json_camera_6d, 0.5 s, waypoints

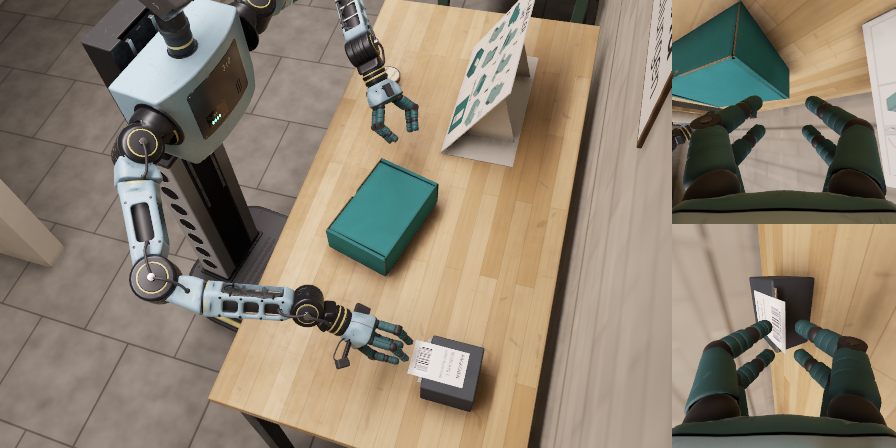R 134 264 1280, 87 45 21, -39 35 85, 23, tips 19 -20 130, 19 19 130, -19 19 130, -19 -19 130. L 163 -229 1520, 45 88 17, 85 -48 21, 44, tips 18 30 131, 19 -30 131, -19 -30 131, -19 30 131. Base. Camera 2119, -10 -54 -84
{"right": {"position": [0.134, 0.264, 1.280], "rotation": [-0.310, 0.820, -0.482, -0.388, 0.353, 0.851], "gripper": 0.023, "thumb": [0.019, -0.020, 0.130], "index": [0.019, 0.019, 0.130], "middle": [-0.019, 0.019, 0.130], "ring": [-0.019, -0.019, 0.130]}, "left": {"position": [0.163, -0.229, 1.520], "rotation": [-0.268, -0.051, 0.962, 0.852, -0.479, 0.212], "gripper": 0.044, "thumb": [0.018, 0.030, 0.131], "index": [0.019, -0.030, 0.131], "middle": [-0.019, -0.030, 0.131], "ring": [-0.019, 0.030, 0.131]}, "base": [0.000, 0.000, 0.000]}

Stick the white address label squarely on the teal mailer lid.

{"right": {"position": [0.170, 0.277, 1.284], "rotation": [-0.314, 0.818, -0.481, -0.387, 0.353, 0.852], "gripper": 0.023, "thumb": [0.019, -0.020, 0.131], "index": [0.019, 0.020, 0.131], "middle": [-0.019, 0.020, 0.131], "ring": [-0.019, -0.020, 0.131]}, "left": {"position": [0.163, -0.229, 1.520], "rotation": [-0.269, -0.045, 0.962, 0.852, -0.477, 0.216], "gripper": 0.044, "thumb": [0.018, 0.030, 0.131], "index": [0.019, -0.030, 0.131], "middle": [-0.019, -0.030, 0.131], "ring": [-0.019, 0.030, 0.131]}, "base": [0.000, 0.000, 0.000]}
